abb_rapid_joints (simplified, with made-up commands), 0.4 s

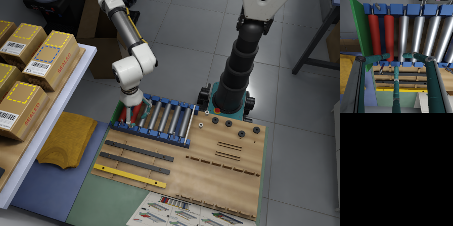R joints 78 70 -100 113 74 -71 -14, 497 -393 870, 4 -2 -100, 49 87 0, 43, tips 0 -28 200, 24 14 200, -24 14 199. Torso joints 430. Base. Camera 921 -117 1765, -47 -14 -87, -26 96 -2
MoveAbsJ [78.0,70.2,-100.2,113.2,73.9,-71.0,-14.1], v10, fine, tool0;
g_MoveTo 42.9;
Set_thumb [0.0,-27.7,199.9];
Set_index [24.1,13.9,199.6];
Set_middle [-24.2,14.0,199.5];
Set_torso [429.9];
Set_base [0.0,0.0,0.0];

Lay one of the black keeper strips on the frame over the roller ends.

MoveAbsJ [77.4,55.7,-96.7,94.7,80.0,-73.5,27.3], v300, fine, tool0;
g_MoveTo 42.6;
Set_thumb [0.0,-27.9,199.4];
Set_index [24.0,14.0,199.6];
Set_middle [-24.6,13.6,199.4];
Set_base [0.1,0.0,0.0];
